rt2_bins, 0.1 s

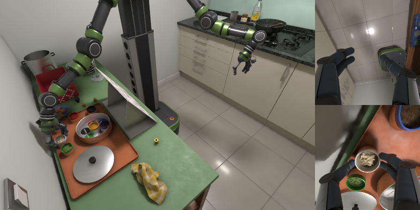R 330 -824 905, 0 0 -100, -64 77 0, 54, tips 0 -37 145, 12 34 147, -12 34 147. L 630 358 976, 0 0 -100, -31 -95 0, 60, tips 0 39 145, 12 -38 147, -12 -38 147. Base. Camera 1124 -684 1627, -62 41 -67, 60 80 -6

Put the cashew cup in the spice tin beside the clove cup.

0 128 128 137 128 128 128 181 128 133 127 128 125 127 128 125 127 128 128 128 128 128 128 134 128 128 128 128 128 128 128 128 128 128 128 128
